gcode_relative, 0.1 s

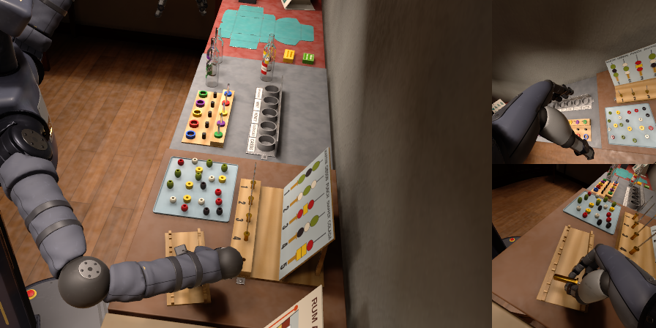R 409 -379 926, -37 7 -93, 31 95 -6, 1, tips 15 35 124, 16 56 125, 6 44 68, -10 41 60, -21 40 54. L 490 54 1453, 0 0 -100, -100 0 0, 96, tips 15 12 123, 21 -106 124, 4 -106 125, -13 -107 122, -28 -104 102. Base. Camera 195 -1145 1977, 31 71 -64, 94 -33 9

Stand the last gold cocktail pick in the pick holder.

T1 G91 G1 X15.1 Y3.7 Z2.2 A-1.7 B-3.3 C-1.7 S0.3
T1 M100 (middle) 0.0 0.1 -1.6
T1 M100 (ring) 0.1 0.1 -1.4
T1 M100 (little) -0.3 0.8 -1.1
